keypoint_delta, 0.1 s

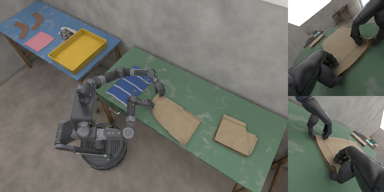R -44 1636 971, 24 97 8, 97 -24 4, 36, tips 15 18 124, 21 69 125, 4 69 125, -12 69 122, -27 74 109. L 50 1636 1089, 9 97 -24, -57 24 78, 39, tips 16 -15 124, 21 -70 125, 4 -70 125, -13 -69 121, -27 -73 109. Base. Camera 2458, -5 83 55, 100 6 0

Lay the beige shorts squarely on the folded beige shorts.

R500506500518497499502496499t500504500i500496500m500495500r500494500l500495500 L499508502511497481501495496t499495500i500503500m500505500r500505500l500505500 B500500500
